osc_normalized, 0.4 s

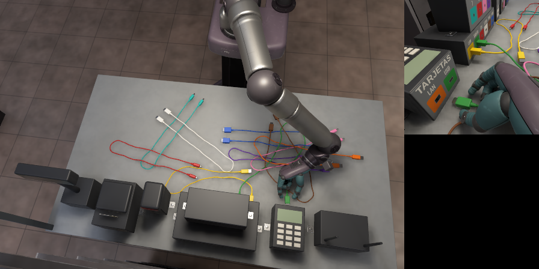R 602 259 818, 71 4 -70, 10 -99 5, 17, tips 15 24 124, 15 69 126, 6 44 74, -10 40 66, -21 39 59. Base. Camera 884 68 1950, -38 -13 -91, -17 98 -7

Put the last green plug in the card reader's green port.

[-0.003, -0.002, -0.019, -0.005, 0.006, -0.002, 0.65, -0.007, 0.003, -0.001, 0.000, 0.000, 0.000, 0.000, 0.000, 0.000, 0.000, 0.000, 0.000, 0.000, 0.000, 0.000, 0.000, 0.000, 0.000]
